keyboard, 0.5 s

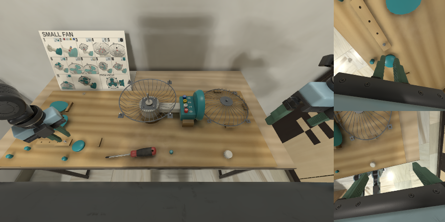R 351 288 171, 0 100 1, 100 0 -3, 110. L -403 432 187, 0 100 0, 70 0 71, 20. Base. Head 0 55. Camera 513, 0 82 58, 100 0 0

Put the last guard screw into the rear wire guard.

L> a19 f10 s7
